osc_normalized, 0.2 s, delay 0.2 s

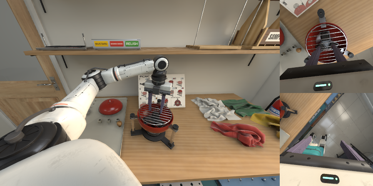R 336 -161 1258, 0 0 -100, 0 -100 0, 128. L 467 333 1039, 0 0 -100, 49 -87 0, 53. Base. Head 50 30. Camera 128 69 1387, 56 66 -50, 77 -64 0

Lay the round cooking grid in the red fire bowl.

[0.000, 0.000, 0.000, 0.000, 0.000, 0.000, -1.00, 0.002, 0.000, -0.031, 0.005, 0.005, -0.007, 0.32, 0.000, 0.000, 0.000, 0.000, 0.000]
